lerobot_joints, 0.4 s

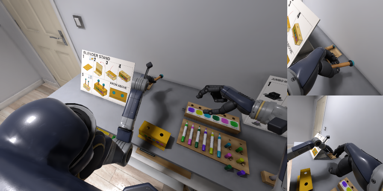R joints 15 41 -25 101 75 -81 -8, 457 29 310, -11 64 -76, 53 69 50, 43, tips 15 18 125, 23 76 125, 6 76 125, -10 40 66, -22 39 60. L joints 12 22 5 95 -7 -61 80, 619 346 156, 75 -32 -57, -28 -95 16, 9, tips 15 -34 124, 24 -57 126, 6 -58 126, -10 -41 57, -22 -41 52. Torso joints 632. Base. Head 36 47. Camera 99 47 653, 56 40 -73, 58 -81 0
{"right_j1.pos": 15.4, "right_j2.pos": 41.3, "right_j3.pos": -25.4, "right_j4.pos": 101.1, "right_j5.pos": 75.0, "right_j6.pos": -80.6, "right_j7.pos": -8.1, "right_grip.pos": 45, "right_thumb_x.pos": 15.2, "right_thumb_y.pos": 17.7, "right_thumb_z.pos": 124.5, "right_index_x.pos": 23.4, "right_index_y.pos": 75.7, "right_index_z.pos": 125.4, "right_middle_x.pos": 6.5, "right_middle_y.pos": 75.8, "right_middle_z.pos": 125.3, "right_ring_x.pos": -9.9, "right_ring_y.pos": 40.3, "right_ring_z.pos": 66.0, "right_little_x.pos": -21.6, "right_little_y.pos": 39.0, "right_little_z.pos": 59.6, "left_j1.pos": 11.6, "left_j2.pos": 22.5, "left_j3.pos": 4.9, "left_j4.pos": 94.9, "left_j5.pos": -7.1, "left_j6.pos": -61.1, "left_j7.pos": 80.3, "left_grip.pos": 9, "left_thumb_x.pos": 15.3, "left_thumb_y.pos": -33.7, "left_thumb_z.pos": 124.3, "left_index_x.pos": 23.7, "left_index_y.pos": -57.4, "left_index_z.pos": 125.6, "left_middle_x.pos": 5.8, "left_middle_y.pos": -58.1, "left_middle_z.pos": 125.7, "left_ring_x.pos": -10.3, "left_ring_y.pos": -41.4, "left_ring_z.pos": 56.9, "left_little_x.pos": -21.7, "left_little_y.pos": -41.0, "left_little_z.pos": 51.7, "t1.pos": 631.6, "forward.pos": 0.0, "left.pos": 0.0, "turn_left.pos": 0.0, "pan.pos": 35.7, "tilt.pos": 46.7}

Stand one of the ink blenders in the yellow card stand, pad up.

{"right_j1.pos": 14.7, "right_j2.pos": 39.7, "right_j3.pos": -26.2, "right_j4.pos": 101.1, "right_j5.pos": 73.8, "right_j6.pos": -79.2, "right_j7.pos": -9.1, "right_grip.pos": 45, "right_thumb_x.pos": 15.4, "right_thumb_y.pos": 17.5, "right_thumb_z.pos": 124.5, "right_index_x.pos": 24.0, "right_index_y.pos": 75.2, "right_index_z.pos": 125.4, "right_middle_x.pos": 6.5, "right_middle_y.pos": 75.2, "right_middle_z.pos": 125.5, "right_ring_x.pos": -9.9, "right_ring_y.pos": 40.3, "right_ring_z.pos": 65.8, "right_little_x.pos": -21.5, "right_little_y.pos": 39.1, "right_little_z.pos": 59.6, "left_j1.pos": 17.5, "left_j2.pos": 6.0, "left_j3.pos": 6.1, "left_j4.pos": 109.7, "left_j5.pos": 33.3, "left_j6.pos": -56.3, "left_j7.pos": 53.3, "left_grip.pos": 0, "left_thumb_x.pos": 16.1, "left_thumb_y.pos": -45.4, "left_thumb_z.pos": 120.7, "left_index_x.pos": 23.2, "left_index_y.pos": -51.7, "left_index_z.pos": 123.8, "left_middle_x.pos": 5.6, "left_middle_y.pos": -51.3, "left_middle_z.pos": 122.6, "left_ring_x.pos": -10.5, "left_ring_y.pos": -41.6, "left_ring_z.pos": 56.7, "left_little_x.pos": -21.6, "left_little_y.pos": -41.9, "left_little_z.pos": 50.8, "t1.pos": 631.6, "forward.pos": 0.0, "left.pos": -0.1, "turn_left.pos": 0.0, "pan.pos": 35.6, "tilt.pos": 46.7}
